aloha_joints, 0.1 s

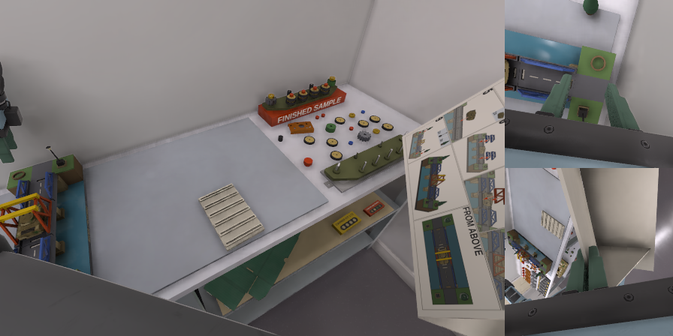R joints 128 62 -83 79 -56 101 -146, 479 -365 1256, 5 51 -86, -7 -86 -51, 3. L joints 84 73 -57 59 -116 104 116, 399 714 1017, -20 19 -96, 71 70 -1, 46. Torso joints 480. Base. Head 15 46. Camera 139 21 1403, 67 18 -72, 26 -97 0
[1.461, 1.267, -0.997, 1.035, -2.022, 1.817, 2.023, 0.42, 2.227, 1.085, -1.448, 1.386, -0.981, 1.771, -2.548, 0.02, 0.480, 0.000, 0.000, 0.000, 0.262, 0.803]

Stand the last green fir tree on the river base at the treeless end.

[1.352, 1.397, -0.962, 1.030, -1.859, 1.697, 1.932, 0.42, 2.227, 1.085, -1.447, 1.385, -0.978, 1.770, -2.549, 0.03, 0.480, 0.000, 0.000, 0.000, 0.262, 0.803]
